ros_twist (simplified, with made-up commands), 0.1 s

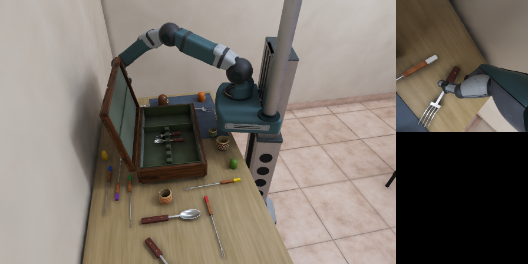R 642 -180 37, -46 -31 -83, 75 37 -55, 0, tips 65 34 115, 20 43 118, 5 40 64. Base. Camera 164 1047 842, 6 -78 -63, -100 -7 0

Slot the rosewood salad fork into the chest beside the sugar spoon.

twist: {linear: {x: 0.020, y: 0.030, z: -0.094}, angular: {x: 0.01, y: -0.03, z: 0.05}}
gripper: {position: 0.000}
thumb: {thumb_x: 0.012, thumb_y: -0.012, thumb_z: 0.000}
index: {index_x: 0.000, index_y: 0.000, index_z: 0.000}
middle: {middle_x: 0.000, middle_y: 0.000, middle_z: 0.000}
cmd_vel: {linear: {x: 0.000, y: 0.000}, angular: {z: 0.00}}
